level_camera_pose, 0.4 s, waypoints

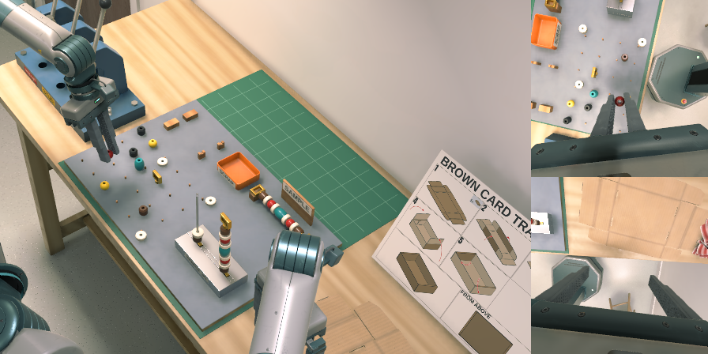R 96 1207 716, 0 100 0, 55 0 -84, 128. L -284 1357 1304, 22 97 -13, -53 0 -85, 20. Base. Camera 1480, 4 74 68, 100 -5 0
R524802429500600500555500416128 L429839576522597487447500415020 B500500500

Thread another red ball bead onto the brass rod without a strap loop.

L449827558522597486448500415000 B501500500
